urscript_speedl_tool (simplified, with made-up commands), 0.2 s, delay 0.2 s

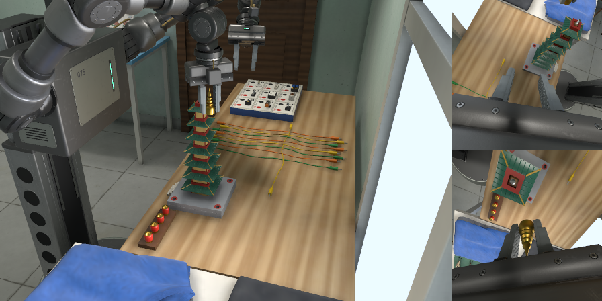R -37 426 938, 1 100 -1, 93 0 36, 25. L 61 390 1164, -7 78 -62, -99 0 11, 41. Base. Camera 762, 0 51 86, 100 -1 0

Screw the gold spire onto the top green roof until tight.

right: speedl(in_tool([0.054, 0.015, -0.021, -0.03, 0.01, -0.14]), a=5)
right: rq_move(255)
left: speedl(in_tool([0.000, 0.000, 0.000, 0.00, 0.00, 0.00]), a=5)
left: rq_move(161)
set_base([0.000, 0.000, 0.00])
